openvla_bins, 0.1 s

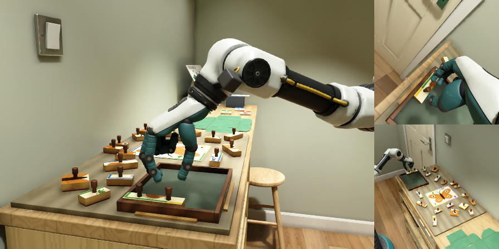R -30 86 569, -1 98 19, -100 -1 -4, 27, tips 15 26 124, 24 68 126, 6 67 125, -10 40 66, -21 39 59. Base. Camera 277, 1 -98 -19

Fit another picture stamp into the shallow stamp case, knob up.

128 128 127 128 128 128 72 128 128 128 128 128 128 128 128 128 128 128 128 128 128 128 127 125 129
